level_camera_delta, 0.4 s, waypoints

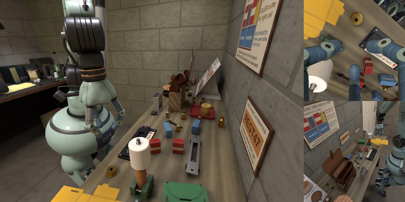R -150 234 349, 0 100 -1, 24 0 97, 41, tips 0 -29 145, 24 14 145, -24 14 145. Base. Camera 430, -1 40 92, 100 3 0

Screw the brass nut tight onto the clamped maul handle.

R492640503500503501505t500498501i503502502m497501502 B500500500
